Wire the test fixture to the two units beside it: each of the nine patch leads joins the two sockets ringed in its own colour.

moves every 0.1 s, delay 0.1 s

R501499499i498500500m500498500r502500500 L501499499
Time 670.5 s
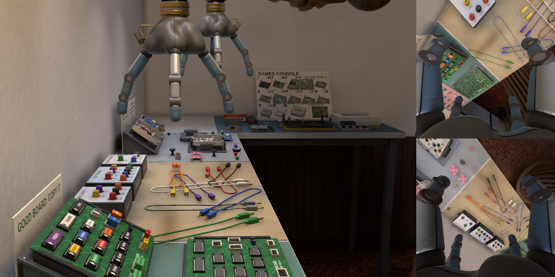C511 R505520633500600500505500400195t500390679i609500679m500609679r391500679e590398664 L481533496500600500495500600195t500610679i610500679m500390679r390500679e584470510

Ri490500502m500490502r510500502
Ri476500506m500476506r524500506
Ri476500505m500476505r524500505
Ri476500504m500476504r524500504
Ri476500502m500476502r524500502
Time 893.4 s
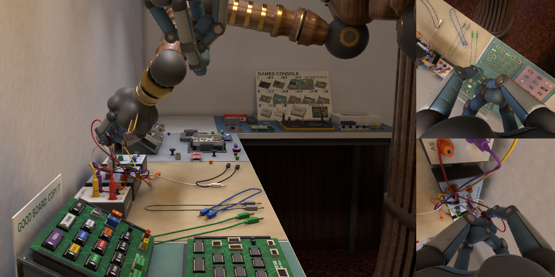C511 R434563553442566547449425542000t500520648i513500676m500476607r487501676e492472613 L494508451521593530597485480000t500480648i520500679m500524607r480500679e575457388

R501505501
Lt500494494
Lt500494494
Lt500494495
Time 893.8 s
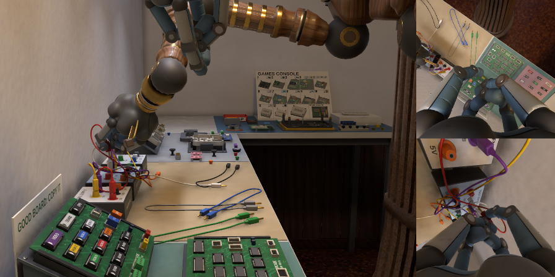C511 R434565553441566547449425541000t500520648i513500676m500476607r487501676e492472613 L495508451521593530597485480000t500480650i520500679m500524607r480500679e575457388

R501499502
hold
Lt500494491
R501501501501500502500
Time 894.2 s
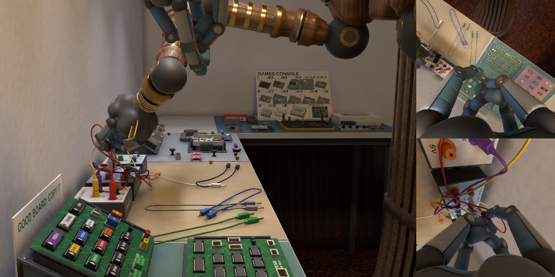C511 R434565553441566547449425541000t500520648i513500676m500476607r487501676e492472613 L494508451521593530597485480000t500480650i520500679m500524608r480500679e575457388

R501505501503500504500 Lt500494491
R501509502504499506500
R501509502504499507500 Lt500494494
R501509502504499507500
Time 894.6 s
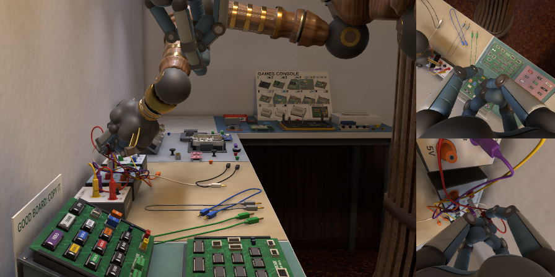C511 R434568554436558550455419537000t500520649i513500676m500475607r487501676e491475609 L494508451521593530597485480000t500480648i520500679m500524607r480500679e575457388

R501510502504498506500 Lt500494495
R501510502504498506500e499509486
R501509502504499506500 Lt500494494
R501506501503499505500
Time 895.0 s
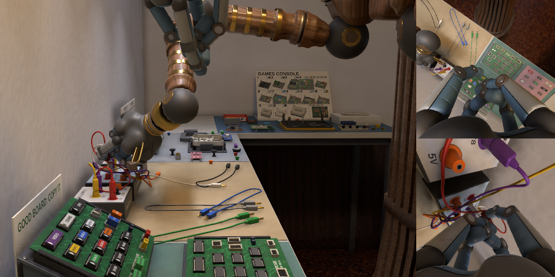C511 R434572554430550551461413531000t500520648i513500676m500476607r487501676e491478606 L494508451521593530597485480000t500480650i520500679m500524608r480500679e575457388

Lt500494491
R501501502500500501500
R501500502
Lt500494493
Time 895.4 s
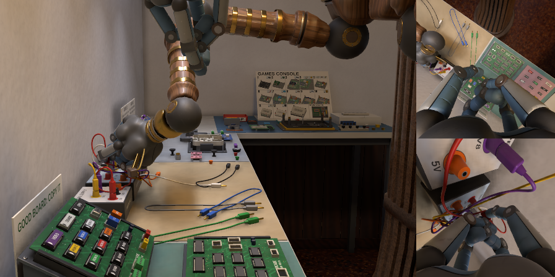C511 R434573554428546552464411529000t500520648i513500676m500475607r487501676e491480603 L495508451521593530597485480000t500480648i520500679m500524607r480500679e575457388

hold
Lt500494494
R501500500 Lt500494494
R501503500 Lt500494495
R502506500
R502506501
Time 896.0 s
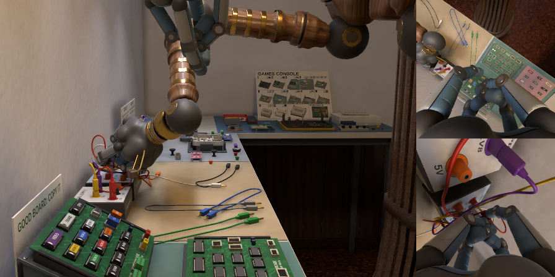C511 R434575554428546552464411529000t500520648i513500676m500476607r487501676e490481603 L495508451521593530597485480000t500480651i520500679m500524608r480500679e575457388

R501505501e499504498 Lt500494491
R500504502e499503498
R501503502e500501496 Lt500494491
R502504501500499500500e500504498
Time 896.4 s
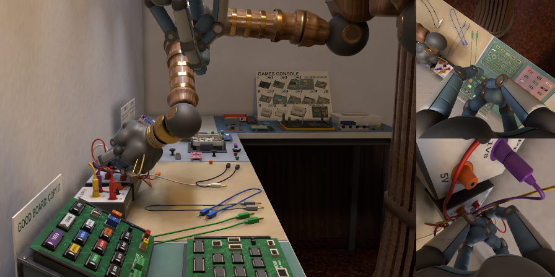C511 R434577554428546552464411529000t500520648i513501676m500476607r487501676e490482602 L495509451521593530597485480000t500480648i520500679m500524607r480500679e575456387

Re500503498 Lt500494494
R501501501
Lt500494495
hold
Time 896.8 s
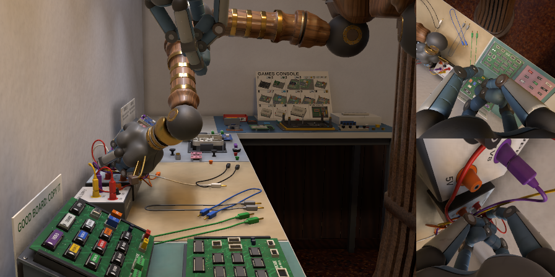C511 R434577554428546551464411529000t500520648i513502676m500476607r487502675e490482602 L495508451521593530597485480000t500480650i520500679m500524607r480500679e575456388

Lt500494494
R502502501
R503505500 Lt500494491
R503507500
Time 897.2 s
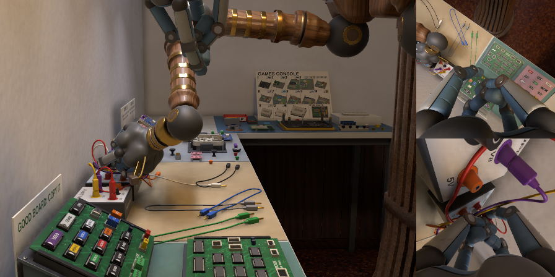C511 R434578554428546551464411529000t500520648i513503675m500476607r487503675e490483601 L495508451521593530597485480000t500480650i520500679m500524608r480500679e574456388

R502508500
R501509501 Lt500494493
R501509502
R501509502 Lt500494494
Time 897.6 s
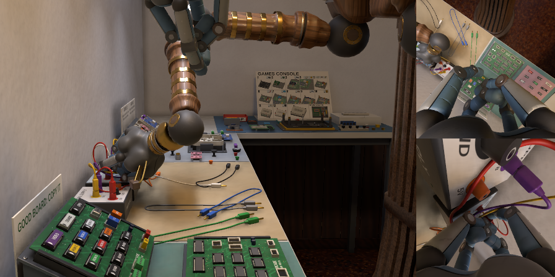C511 R435581553428546551464411529000t500520648i513504675m500475607r487505675e490485601 L495508451521593530597485480000t500480648i520500679m500524607r480500679e574456388

Lt500494494
R500502502 Lt500494495
R500500502
R500499502
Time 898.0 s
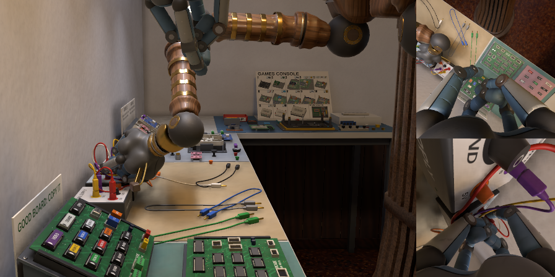C511 R435581553428546551464411529000t500521647i513502675m500476607r487504675e490486601 L495508451521593530597485480000t500480651i520500679m500524608r480500679e574456388

Lt500494491
hold
Lt500494491
hold
Rt500506495i510500500r490500500
Lt500494494
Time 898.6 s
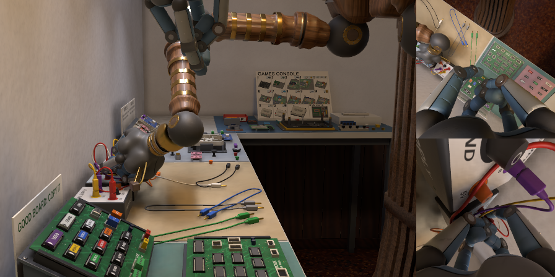C511 R434581554428546551464411529000t500520649i513501675m500475606r487503675e490486601 L495508451521593530597485480000t500480648i520500679m500524607r480500679e574456388

Rt500506495 Lt500494495
Rt500506492i509500501r491499501 Lt500494495
Ri502499502r498498502
Ri498499503r502498503
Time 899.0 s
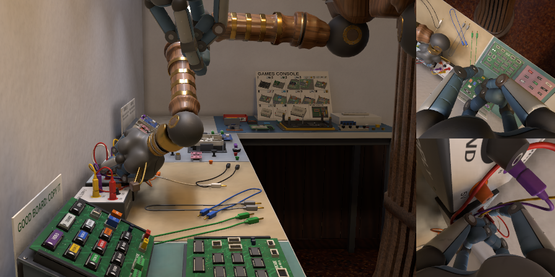C511 R434581554428547551464412529000t500521649i523501675m500476607r477503675e490486601 L495508451521593530597485480000t500480650i520500679m500524608r480500679e575456388

Ri495499501r506498501 Lt500494491
Ri496499502r503499502
Rt500505494
Rt500505495 Lt500494493
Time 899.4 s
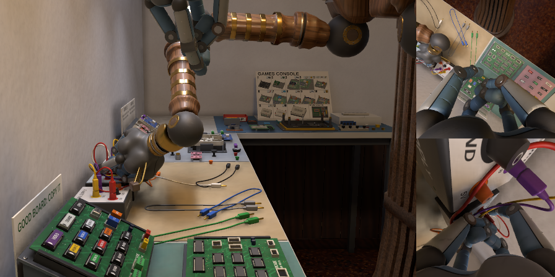C511 R434581554428547551464412529000t500520648i520500678m500476607r480501678e490486601 L495508451521593530597485480000t500480648i520500679m500524607r480500679e575456388

hold
Lt500494494
Rt500506494 Lt500494494
R501496502498500499500t500506492 Lt500494495
R500490502496500496500
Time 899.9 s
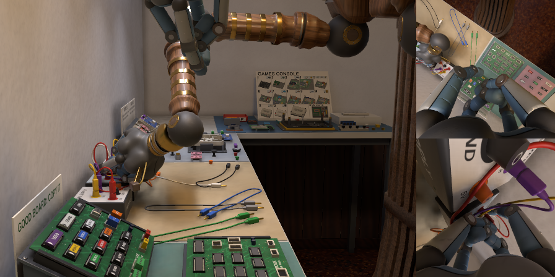C511 R435581554428547551463412529000t500520649i520500679m500476607r480501678e490485602 L495508451521593530597485480000t500480650i520500679m500524607r480500679e575456388

R499486502494501492500e501485514
R499486503492501489500 Lt500494491
R499488502491501487500
R498490503490501486500t500506494 Lt500494491
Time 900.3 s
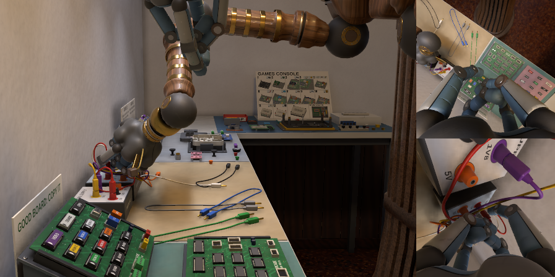C511 R434576554436561547453421538000t500520648i520500679m500476607r480501678e491478612 L495508451521593530597485480000t500480649i520500679m500524608r480500679e575457388

R498492503490501486500t500506495
R498493503490501486500e502496524 Lt500494494
R498494503490501486500t500506494
R498495503490501486500 Lt500494495
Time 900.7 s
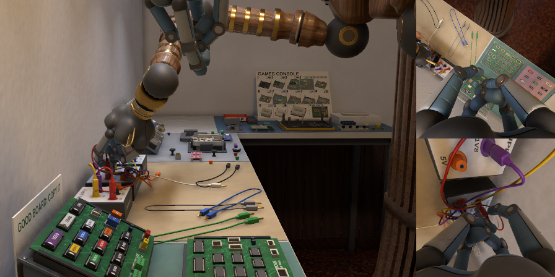C511 R434574554452579537438439550000t500520650i520500679m500476607r480501678e492476623 L494508451521593530597485480000t500480649i520500679m500524607r480500679e575456388

R498497503491501488500t500506491
R498496503493501491500 Lt500494494
R499497502496500494500
R500499502498500497500 Lt500494491
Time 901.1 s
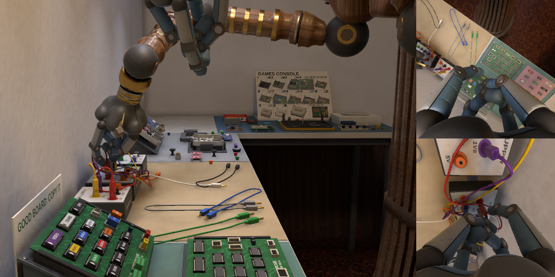C511 R433573555466590528430456557000t500520648i520500679m500476607r480501678e492478629 L494508451521593530597485480000t500480650i520500679m500524608r480500679e575456387

hold
Rt500506494
Rt500506495 Lt500494493
Ri482500491r517499492
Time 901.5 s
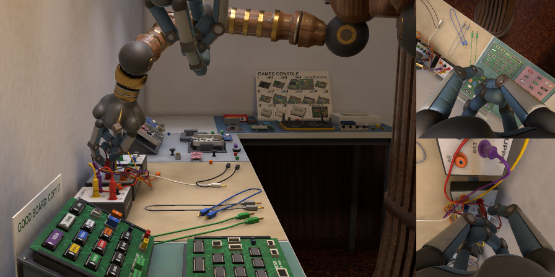C511 R433573555467591527430458557000t500520649i520500679m500476607r480501678e493478630 L495508451521593530597485480000t500480648i520500679m500524607r480500679e575456387

Rt500505495i480500488r520499488 Lt500494494
Ri480500488r520500488 Lt500494494
Rt500506492i481500487r519500487 Lt500494495
Rt500506491i481500486r519500486
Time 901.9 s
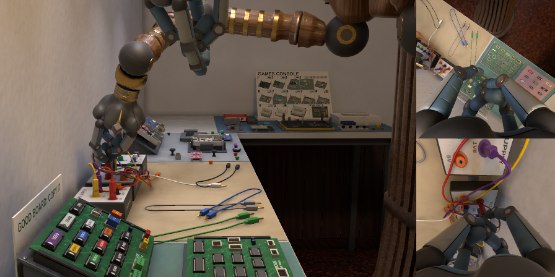C511 R433573555467591527430458557000t500520649i510500674m500476607r489500674e493479630 L494508451521593530597485480000t500480650i520500679m500524607r480500679e575456387

hold
Rt500506493r518500487 Lt500494491
hold
Lt500494491
hold
Lt500494494
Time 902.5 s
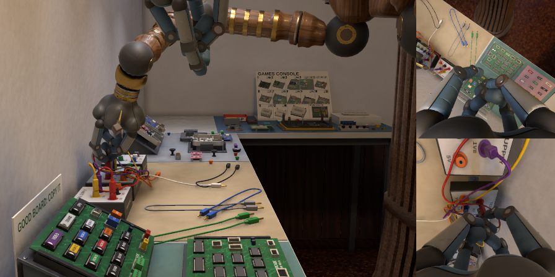C511 R433573555467591527430458557000t500520648i510500674m500476606r490500674e493479630 L494508451521593530597485480000t500480648i520500679m500524607r480500679e575456387

hold
Lt500494495
R502502500
R503509500e498506494 Lt500494494
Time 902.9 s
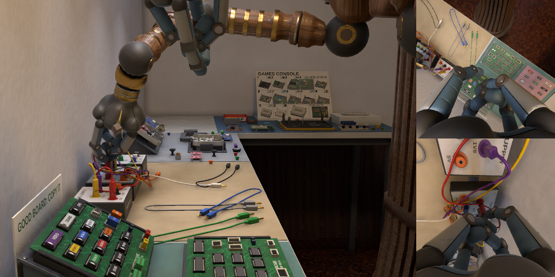C511 R433573555467591527430458557000t500520648i510500674m500476607r490500674e492479630 L494508451521593530597485480000t500480650i520500679m500524607r480500679e575456387

R503515500e498508494
R503519501 Lt500494491
R502523501
R501526502t500505494
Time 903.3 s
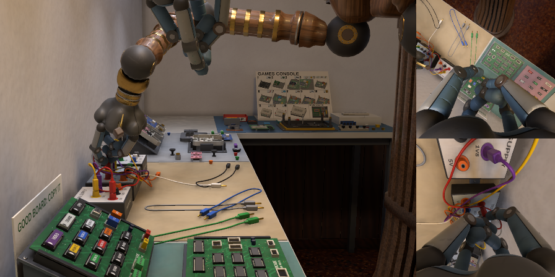C511 R434575554466590527430457557000t500521648i510506672m500476607r489506672e492480628 L495508451521593530597485480000t500480649i520500679m500524608r480500679e574456388

R501528502t500505495 Lt500494493
R501530503
R500530504t500505496 Lt500494494
Lt500494494
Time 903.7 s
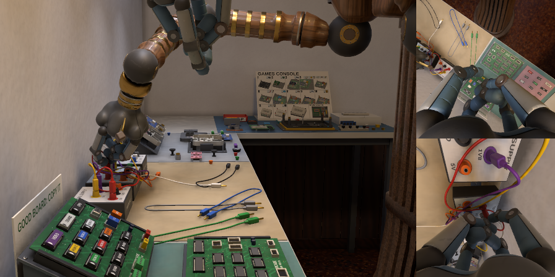C511 R435577553465590527431456557000t500520648i509513670m500476607r489513670e492482627 L495508451521593530597485480000t500480649i520500679m500524607r480500679e574456388

R498522505 Lt500494495
R497511506e500503502
R497502507
R498496506 Lt500493491
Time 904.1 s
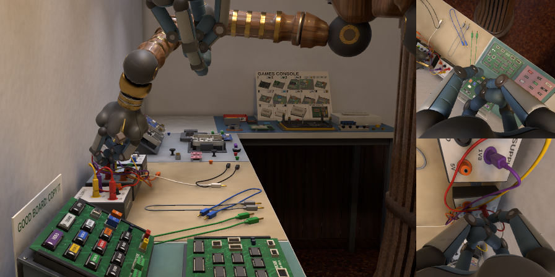C511 R434576554466590528430456557000t500520650i509509671m500476607r489509671e492480628 L494509451521593530597485480000t500480650i520500679m500524608r480500679e574457388

R500495504t500506492
Rt500506493i481496488 Lt500494491
Ri481499487r518499488
Rt500506495 Lt500494493
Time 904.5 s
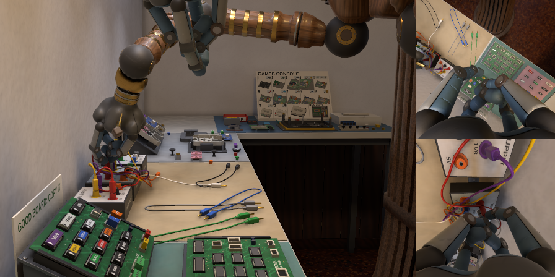C511 R433575555467591527430458557000t500520650i509502673m500476607r490502673e492479629 L494508451521593530597485480000t500480648i520500679m500524607r480500679e575456388

Lt500494494
Ri510500501r490500501 Lt500494495
Rt500506491
Ri510499500r490499500 Lt500494494
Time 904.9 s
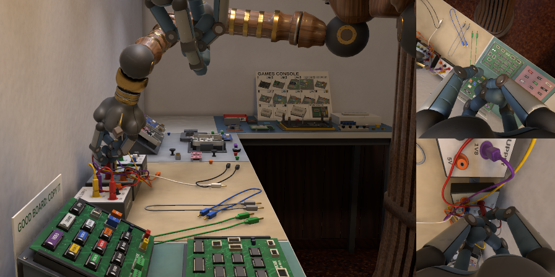C511 R433575555467591527430458557000t500520650i511503672m500477607r488502672e492479629 L495508451521593530597485480000t500480650i520500679m500524607r480500679e575456388

Ri512499502r488499502
Ri505498504r496499504 Lt500494491
Ri499499503r502499503
Rt500506494i495499501r507499501 Lt500494491
